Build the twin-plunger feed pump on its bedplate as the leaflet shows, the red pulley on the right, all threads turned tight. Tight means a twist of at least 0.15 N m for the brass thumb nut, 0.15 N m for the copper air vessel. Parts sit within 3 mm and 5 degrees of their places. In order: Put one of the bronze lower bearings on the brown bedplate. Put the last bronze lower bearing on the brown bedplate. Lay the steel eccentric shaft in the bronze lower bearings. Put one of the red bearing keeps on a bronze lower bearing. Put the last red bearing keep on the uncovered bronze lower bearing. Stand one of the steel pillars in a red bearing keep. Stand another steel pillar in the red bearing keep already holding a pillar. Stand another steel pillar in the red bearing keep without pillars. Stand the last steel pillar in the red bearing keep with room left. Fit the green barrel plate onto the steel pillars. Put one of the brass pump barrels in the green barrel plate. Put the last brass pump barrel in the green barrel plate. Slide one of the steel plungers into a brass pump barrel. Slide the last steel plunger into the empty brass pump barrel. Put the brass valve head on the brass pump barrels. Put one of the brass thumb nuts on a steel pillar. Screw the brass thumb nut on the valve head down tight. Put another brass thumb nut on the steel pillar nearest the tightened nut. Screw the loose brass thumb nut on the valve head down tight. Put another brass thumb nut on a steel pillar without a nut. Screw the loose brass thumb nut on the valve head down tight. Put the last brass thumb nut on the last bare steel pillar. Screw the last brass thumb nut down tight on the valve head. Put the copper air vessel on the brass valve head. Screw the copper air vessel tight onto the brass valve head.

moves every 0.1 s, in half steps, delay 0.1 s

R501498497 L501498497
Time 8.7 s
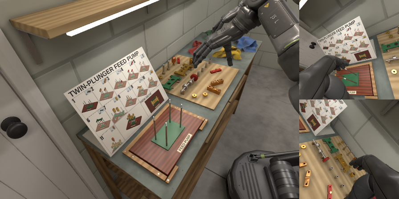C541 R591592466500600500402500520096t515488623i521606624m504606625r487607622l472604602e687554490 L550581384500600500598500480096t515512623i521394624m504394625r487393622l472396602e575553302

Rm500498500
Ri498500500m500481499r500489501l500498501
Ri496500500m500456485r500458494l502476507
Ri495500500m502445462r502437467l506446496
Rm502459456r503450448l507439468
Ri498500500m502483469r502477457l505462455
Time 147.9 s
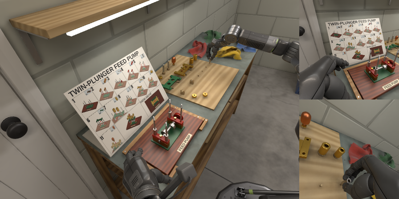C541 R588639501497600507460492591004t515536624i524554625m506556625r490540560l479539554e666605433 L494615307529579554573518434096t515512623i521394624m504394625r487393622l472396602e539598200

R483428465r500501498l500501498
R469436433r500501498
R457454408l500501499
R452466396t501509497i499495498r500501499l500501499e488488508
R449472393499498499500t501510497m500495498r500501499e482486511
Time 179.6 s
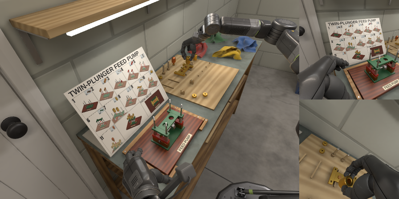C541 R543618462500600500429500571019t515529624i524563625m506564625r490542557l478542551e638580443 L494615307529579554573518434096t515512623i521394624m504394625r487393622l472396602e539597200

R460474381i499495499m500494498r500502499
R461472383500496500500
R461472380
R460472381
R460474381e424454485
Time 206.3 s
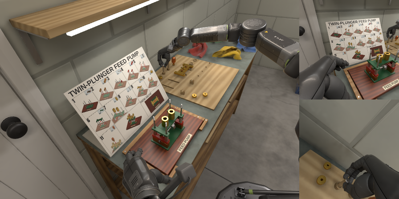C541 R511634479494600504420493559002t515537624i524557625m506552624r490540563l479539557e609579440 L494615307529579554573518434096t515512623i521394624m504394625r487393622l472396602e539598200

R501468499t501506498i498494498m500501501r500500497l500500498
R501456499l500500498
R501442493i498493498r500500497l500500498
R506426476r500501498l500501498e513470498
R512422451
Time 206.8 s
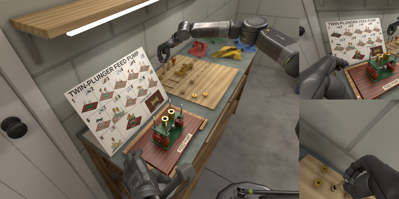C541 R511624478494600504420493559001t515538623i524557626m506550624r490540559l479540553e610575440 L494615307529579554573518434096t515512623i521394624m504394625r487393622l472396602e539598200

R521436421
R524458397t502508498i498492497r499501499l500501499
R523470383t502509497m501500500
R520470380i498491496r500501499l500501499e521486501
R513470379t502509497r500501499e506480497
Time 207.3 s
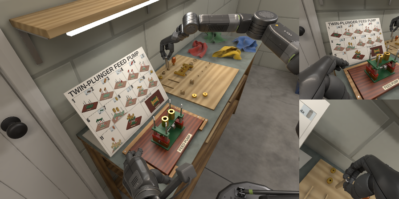C541 R515613460494600504420492559000t515538624i524557626m506550624r490541557l478541552e617571441 L494615307529579554573518434096t515512623i521394624m504394625r487393622l472396602e539597200

R508472379e490478493
R501470378r500501499e477474490
R498472376e467470486
R493470377e457468482
R491472380e452464478
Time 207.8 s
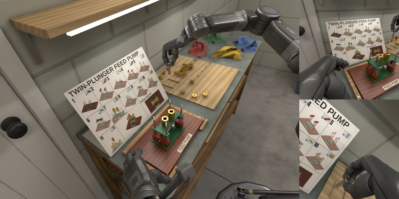C541 R516606428493600504420492559000t515538623i525557625m507550624r490543556l478542551e613565438 L494615307529579554573518434096t515512623i521394624m504394625r487393622l472396602e539598200

R489472382499498499500e445460471
R488472380e440456464
R485472380e433458458
R484470382e434458453
R484470382e433458446
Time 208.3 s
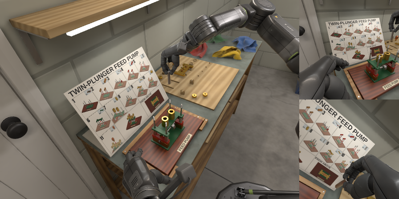C541 R513600403494600504420493559000t515538623i525557625m507550624r490543556l478542551e602557432 L494615307529579554573518434096t515512623i521394624m504394625r487393622l472396602e539598200

R485472383e432460441
R482470380t503509497i497490497m500501501e432460432
R484472382e435462426
R484472382e436468422
R484476385e441470419
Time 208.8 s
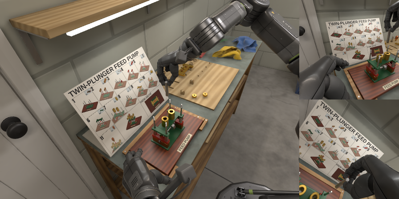C541 R509594375494600504420493559001t515538624i524557626m506550624r490543556l478542551e586547417 L494615307529579554573518434096t515512623i521394624m504394625r487393622l472396602e539598200

R488498404
R493524431
R497542465
R501546487
R501532501t502506499i498492497m500503501
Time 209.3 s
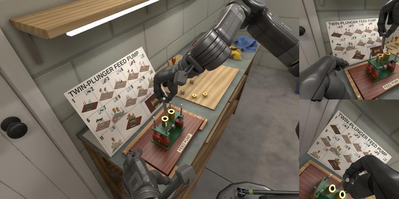C541 R506597354494600504420493559001t515538624i524557626m506550624r490543556l478542551e574545403 L494615306529579554573518434096t515512623i521394624m504394625r487393622l472396602e539598200

hold
hold
Rm500501501
hold
hold
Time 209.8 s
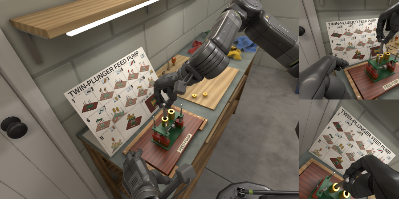C541 R506600354494600504420493559002t515537624i524557626m506551625r490543556l478542551e573546403 L494615307529579554573518434096t515512623i521394624m504394625r487393622l472396602e539598200

hold
R503498506
hold
hold
hold
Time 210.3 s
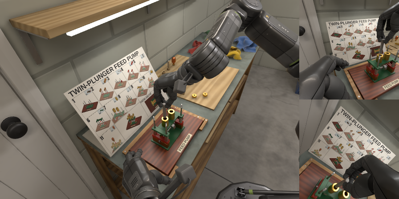C541 R506600354494600504420493559001t515537624i524557626m506551625r490543556l478542551e574546403 L494615307529579554573518434096t515512623i521394624m504394625r487393622l472396602e539598200

R504502504496500502500
R506508508494500503500
R505512510
R505514507497500500500
R503514503
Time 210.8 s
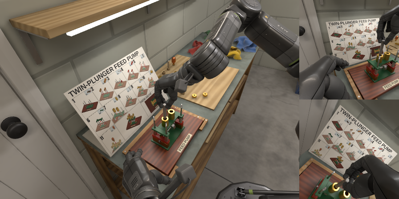C541 R506602355493600501420494559001t515537624i524557626m506551625r490543556l478542551e574548406 L494615307529579554573518434096t515512623i521394624m504394625r487393622l472396602e539598200

R504518501
R503528500e494508500
R501540501e493512502
R501546501
R503544503
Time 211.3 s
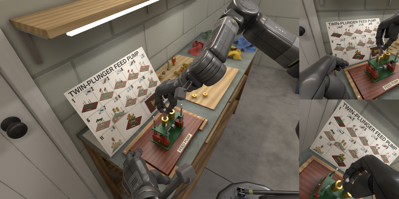C541 R506610355493600501420494559001t515537624i524557626m506551625r490543556l478542551e573551406 L494615307529579554573518434096t515512623i521394624m504394625r487393622l472396602e539598200

R503532503
R504522501
hold
hold
hold
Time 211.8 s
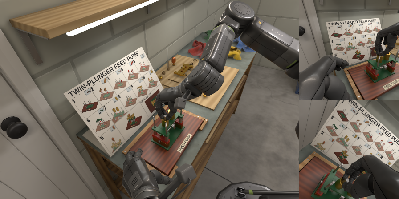C541 R506616355493600501420494559001t515537624i524557626m506551625r490543556l478542551e571553406 L494615307529579554573518434096t515512623i521394624m504394625r487393622l472396602e539598200

R501498501t501505498i499494498m500501500
Rt500502499i500498499
Rt500499500i500501500
Rt500499500i500501500m500502500
Rt500498500i499502500m500503500
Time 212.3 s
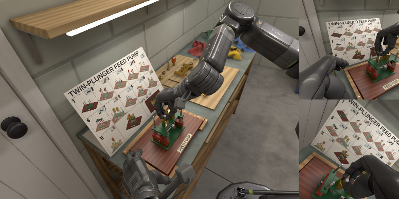C541 R506616355493600501420494559003t515536624i524559626m506551625r490543556l478542551e571553406 L494615307529579554573518434096t515512623i521394624m504394625r487393622l472396602e539598200

Rt500497500i499502500m500503500
Rt500494500i500505499m500507500r500499501l500499501
Rt500492500i500508499m500513500r500497503l500500503
Rt500494500i500506500r500498506l501498505
Rt500497500r500499504l500499503
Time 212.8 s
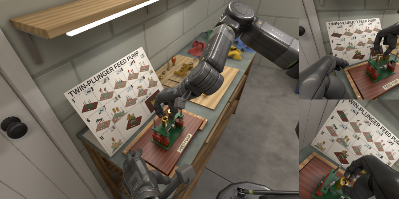C541 R506616355493600501420494559020t515529624i524565625m506562625r490541558l478541553e571553406 L494615307529579554573518434096t515512623i521394624m504394625r487393622l472396602e539598200

R503496503r500500503l501498504
R503486503r500500502
R503470503i500499500r500500502l501499503
R503446506r500500502l500500502
R506432517r500500502e524472509
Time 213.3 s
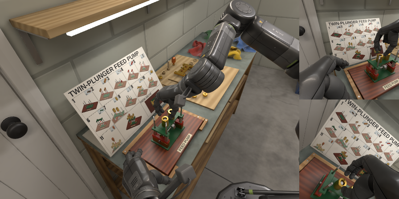C541 R506612355493600501420494559024t515527624i524566626m506566625r490540563l479539558e572552406 L494615307529579554573518434096t515512623i521394624m504394625r487393622l472396602e539598200

R516446553r500500502e545478536
R526472589
R533496618
R535504622501500501500
R533508620503500500500e579528573
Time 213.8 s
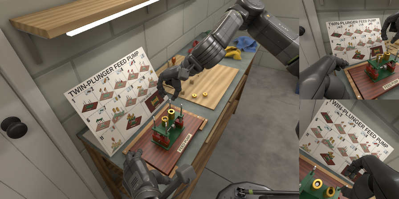C541 R511604376493600500420494559024t515527624i524566626m506566625r490540566l479539559e587552421 L494615307529579554573518434096t515512623i521394624m504394625r487393622l472396602e539598200

R533508620e583528566
R530506618e586530560
R531508620
R528508621
R524508622
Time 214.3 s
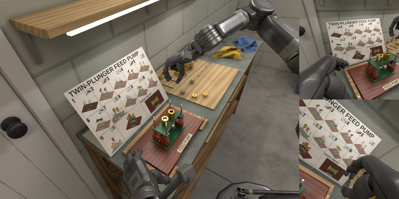C541 R518607401493600501419494559024t515527624i524566626m506566625r490540566l479539559e603558433 L494615307529579554573518434096t515512623i521394624m504394625r487393622l472396602e539598200

R521506619503500500500e568538530
R518506622e559532522
R514506621e553526516
R512506623
R508508621
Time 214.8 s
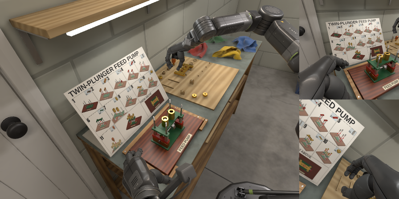C541 R522609431494600502419494559024t515527624i524566626m506566625r490540566l479539559e619567440 L494615307529579554573518434096t515512623i521394624m504394625r487393622l472396602e539598200

R505506622503500500500
R501508623
R499506622
R498506620e493502499
R498506620
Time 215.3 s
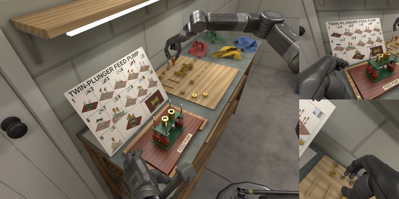C541 R522611463494600503419494558024t515527624i524566626m506566625r490540566l479539559e623572442 L494615307529579554573518434096t515512623i521394624m504394625r487393622l472396602e539598200

R498512618503502500500
R497524609
R498536585
R498548561
R500552533
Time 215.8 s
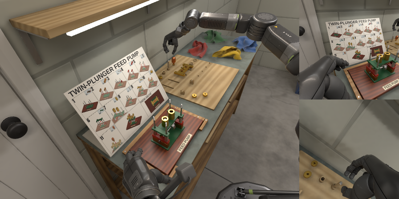C541 R521619487495600503419494559024t515527624i524566626m506566625r490540566l479539559e616575441 L494615307529579554573518434096t515512623i521394624m504394625r487393622l472396602e539598200

R501550514
R501530501
hold
hold
R500496497
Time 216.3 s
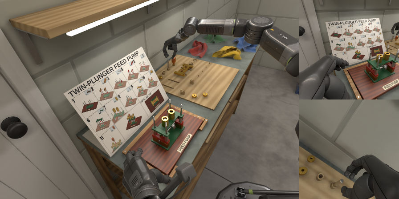C541 R521626490494600504420493559024t515527624i524566626m506566625r490540566l479539559e615577441 L494615307529579554573518434096t515512623i521394624m504394625r487393622l472396602e539598200

hold
R496502499
R490514502501498501500
R487524502e481502497
R493528502
R499526499
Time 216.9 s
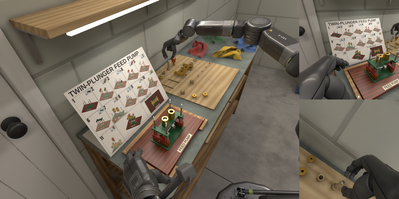C541 R520629490494600504419493558024t515527624i524566626m506566625r490540566l479539559e613578441 L494615307529579554573518434096t515512623i521394624m504394625r487393622l472396602e539598200

R503524497
R503518497
R501508499
hold
hold
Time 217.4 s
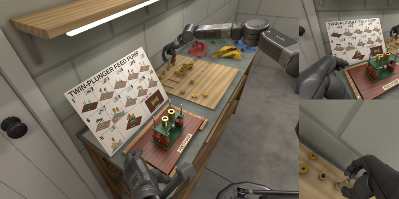C541 R519634490494600504419493558024t515527624i524566626m506566625r490540566l479539559e613579441 L494615307529579554573518434096t515512623i521394624m504394625r487393622l472396602e539598200

hold
hold
hold
R503496494
R501496493
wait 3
Rt500505500i500494500m500496501
hold
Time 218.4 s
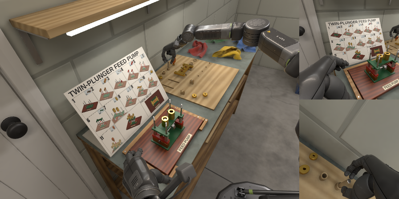C541 R519634490494600504419493558024t515527624i524566626m506566625r490540566l479539559e613579441 L494615307529579554573518434096t515512623i521394624m504394625r487393622l472396602e539598200

Ri500494500m500496500
Rt500504500i500494500m500494500
Rt500504500i500494500m500494500
Rt500504500i500493500m500495500
Rt500504500i500494499m500494499
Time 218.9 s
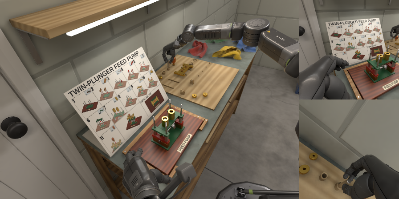C541 R519634490494600504419493558009t515534624i524557626m506559626r490540566l479539559e613579441 L494615307529579554573518434096t515512623i521394624m504394625r487393622l472396602e539598200

Rt500501499i500498499m500498499
Rt500505498i499498498m500497498r500500499l500500499
Rt501510496i499497498m500496497r500500497l501500497
R501492499
R503482497t500506499i499498500m500496499r500500497
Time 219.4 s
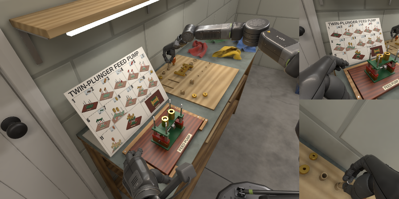C541 R519634490494600504419493558003t516536624i523551624m506557625r490540564l479539558e613579441 L494615307529579554573518434096t515512623i521394624m504394625r487393622l472396602e539598200

R503474497r500500497l500500498
R503470497m500495498l500500498
R501464499t500507498i500497499m500494498r500500497l500500498
R501450499r500500497l500501498
R499434486
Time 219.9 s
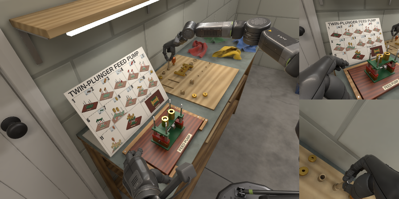C541 R519629490494600504419493558003t516536624i523551625m507557626r491540560l479539555e613578441 L494615307529579554573518434096t515512623i521394624m504394625r487393622l472396602e539598200

R498422463
R497426435m499494497r499501499l500501498e518468498 Le500500500
R496444407e524474500
R494462386t500509497m499493497r500501499e523476499
R493472377t500510497i499497499r500501499l500501499
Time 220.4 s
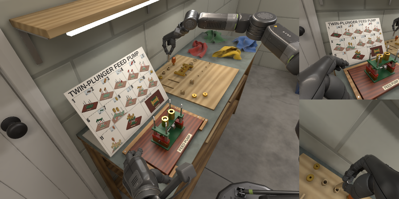C541 R519614479494600504419492558002t516536624i524550625m506556626r490541557l478541552e617572441 L494615307529579554573518434096t515512623i521394624m504394625r487393622l472396602e539598200

R495472378t500511497m500493497
R495470378r500502499
R495470376t499510497m500492496
R493470377e481474491
R495472378e475470488
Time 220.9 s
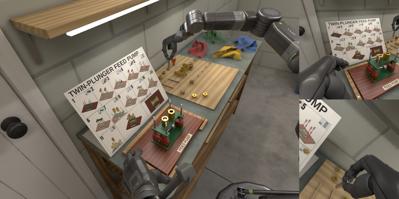C541 R517608451493600505419492558001t516537624i524550625m506557626r490543556l478542551e619569440 L494615307529579554573518434096t515512623i521394624m504394625r487393622l472396602e539598200

R495472378e467462483
R493472377
R495472378
R493470377
R495472378
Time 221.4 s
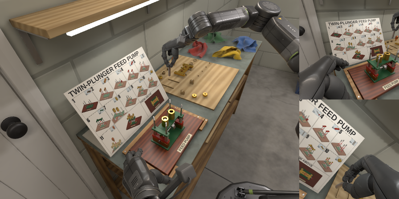C541 R515602422494600505419492558001t516537624i524550625m506557626r490543556l478542551e611561436 L494615307529579554573518434096t515512623i521394624m504394625r487393622l472396602e539598200

R495470378e443456461
R496472380e444450454
R496470380e441452449
R495472378e437456442
R494472380e436458436
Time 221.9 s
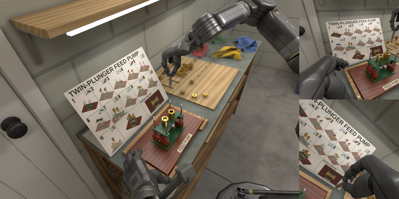C541 R514595390494600505419492558001t516537624i524550625m506557626r490543556l478542551e595549424 L494615307529579554573518434096t515512623i521394624m504394625r487393622l472396602e539598200

R495472381e440456429
R497484391t498509497i499498500
R498510411t499510496i499498499
R498534441
R500546473
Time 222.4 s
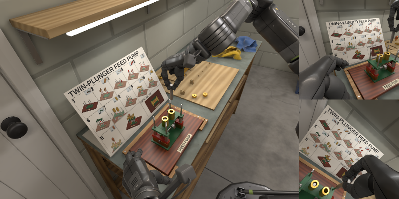C541 R512593364494600505419492559001t515537624i523550625m506557626r490543556l478542551e582543410 L494615306529579554573518434096t515512623i521394624m504394625r487393622l472396602e539598200

R503540494
R504524501t498507498i500499500m499493497
hold
hold
Rt499507498
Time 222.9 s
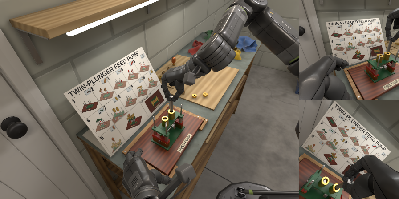C541 R512600362494600505419492558002t515536624i523550625m506557626r490543556l478542551e580545410 L494615307529579554573518434096t515512623i521394624m504394625r487393622l472396602e539598200

hold
hold
R502498504
R503498506
hold
R503498503
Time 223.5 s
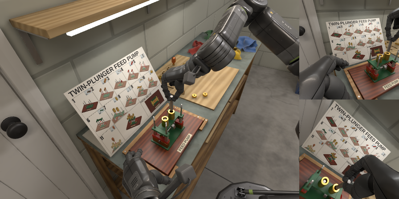C541 R512600362494600505419492558002t515536624i523550625m506556626r490543556l478542551e581545410 L494615307529579554573518434096t515512623i521394624m504394625r487393622l472396602e539598200

hold
hold
R502504504
R500510506499500501500
R502516504e499504501
R501514501
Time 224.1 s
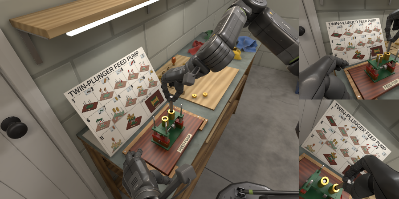C541 R511602363493600504419492558002t515536624i523550625m506556626r490543556l478542551e581546411 L494615307529579554573518434096t515512623i521394624m504394625r487393622l472396602e539598200

R503514500
R503516500
R503530503
R501540501
R501546501
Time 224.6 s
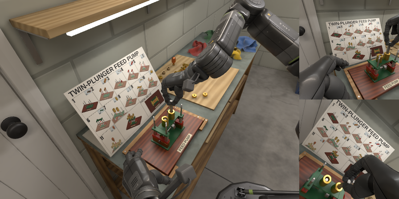C541 R511608363493600504419492559002t515536624i523550625m506556626r490543556l478542551e579548411 L494615307529579554573518434096t515512623i521394624m504394625r487393622l472396602e539598200

R501542501
R504532501
R504520501e494506497
R501508501e497498494
R501502501
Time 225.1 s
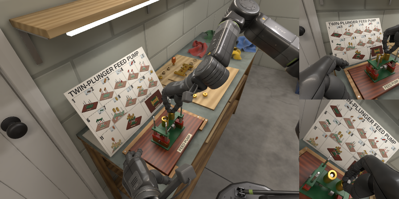C541 R511616363493600504419492558002t515536624i523550625m506556626r490543556l478542551e577551411 L494615307529579554573518434096t515512623i521394624m504394625r487393622l472396602e539598200

hold
hold
Rt499504499i500501500m500497499
Rt499500500i500500501m500500501
Rt500499500i500501500m500501500
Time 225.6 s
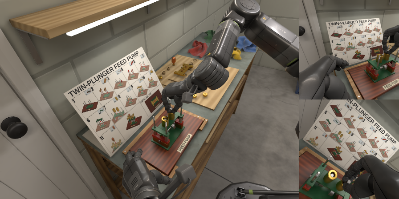C541 R511616363493600504419492558003t515536624i524551625m506557626r490543556l478542551e577551411 L494615307529579554573518434096t515512623i521394624m504394625r487393622l472396602e539598200

Rt500498500i500501500m500502500
Ri500505500m500503499
Rt500498500i500501499m500503500
Rt500492500i502517499m500508500r500500503l501498502
Ri501517500r500499504l500499503
